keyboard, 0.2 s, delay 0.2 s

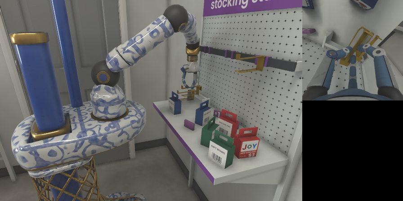R 231 332 1028, 3 100 0, -29 1 96, 19, tips 0 -9 147, 18 11 147, -18 12 147. Base. Camera 461, -1 38 93, 100 2 0

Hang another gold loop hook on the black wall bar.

> d4 r39 s27 x15
